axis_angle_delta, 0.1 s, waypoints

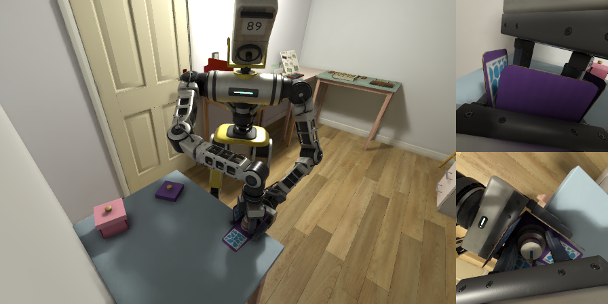R 463 66 13, 0 0 -100, 97 23 0, 51. L 488 48 11, 83 -56 1, -56 -83 0, 84. Base. Camera 919 32 590, -83 -9 -55, -12 99 3

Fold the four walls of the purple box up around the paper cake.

right position: 0.0 0.0 -0.4; rotation: 0.55 0.19 -0.81 0.8; gripper: 5.1
left position: 0.2 -0.2 -0.2; rotation: -0.03 1.00 -0.06 0.2; gripper: 8.4
base: 0.0 0.0 0.0
